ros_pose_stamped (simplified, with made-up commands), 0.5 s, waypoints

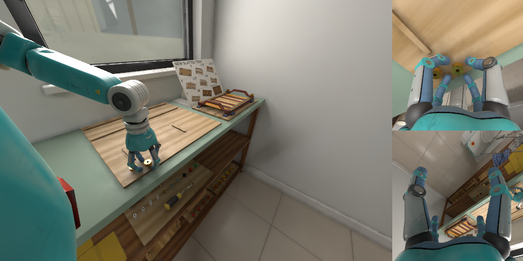R 444 -61 394, 0 0 -100, 0 100 0, 126, tips 0 -73 123, 72 0 123, 0 72 123, -72 0 123. L 264 377 22, -1 0 -100, 99 17 0, 41, tips 0 27 123, 27 0 123, 0 -27 123, -27 0 123. Base. Head 42 32. Camera 143 60 331, 63 57 -53, 67 -74 0
right_pose: {position: {x: 0.4440, y: -0.0611, z: 0.3945}, orientation: {x: 0.000, y: -1.000, z: 0.000, w: 0.001}}
right_gripper: {position: 0.1261}
right_thumb: {thumb_x: 0.0000, thumb_y: -0.0726, thumb_z: 0.1232}
right_index: {index_x: 0.0724, index_y: 0.0000, index_z: 0.1233}
right_middle: {middle_x: 0.0000, middle_y: 0.0724, middle_z: 0.1233}
right_ring: {ring_x: -0.0724, ring_y: 0.0000, ring_z: 0.1233}
left_pose: {position: {x: 0.2636, y: 0.3772, z: 0.0218}, orientation: {x: -0.645, y: -0.764, z: 0.000, w: 0.003}}
left_gripper: {position: 0.0412}
left_thumb: {thumb_x: 0.0000, thumb_y: 0.0273, thumb_z: 0.1227}
left_index: {index_x: 0.0275, index_y: 0.0000, index_z: 0.1229}
left_middle: {middle_x: 0.0000, middle_y: -0.0273, middle_z: 0.1231}
left_ring: {ring_x: -0.0270, ring_y: 0.0000, ring_z: 0.1234}
base: {forward: 0.0000, left: 0.0000, turn_left: 0.000}
head: {pan: 0.731, tilt: 0.556}

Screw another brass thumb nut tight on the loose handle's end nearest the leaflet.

right_pose: {position: {x: 0.4444, y: -0.0611, z: 0.3944}, orientation: {x: 0.000, y: -1.000, z: 0.000, w: 0.000}}
left_pose: {position: {x: 0.2639, y: 0.3776, z: 0.0227}, orientation: {x: -0.645, y: -0.764, z: 0.004, w: 0.004}}
left_gripper: {position: 0.0247}
left_thumb: {thumb_x: 0.0000, thumb_y: 0.0204, thumb_z: 0.1227}
left_index: {index_x: 0.0198, index_y: 0.0000, index_z: 0.1229}
left_middle: {middle_x: 0.0000, middle_y: -0.0178, middle_z: 0.1232}
left_ring: {ring_x: -0.0170, ring_y: 0.0000, ring_z: 0.1225}
base: {forward: -0.0005, left: 0.0000, turn_left: 0.000}
head: {pan: 0.715, tilt: 0.551}
